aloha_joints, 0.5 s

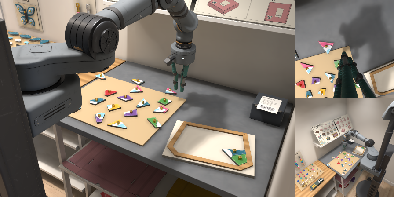R joints 45 -40 70 63 -8 49 -48, 675 -134 76, 10 5 -99, 45 -89 0, 19. Torso joints 858. Base. Camera -350 -589 666, 74 45 -50, 52 -85 1
[0.782, -0.701, 1.218, 1.096, -0.139, 0.859, -0.836, 0.15, 0.858, 0.000, 0.000, 0.000]

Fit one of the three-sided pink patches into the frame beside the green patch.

[0.566, -0.565, 1.351, 0.866, -0.158, 0.936, -0.848, 0.15, 0.858, 0.000, 0.000, 0.000]
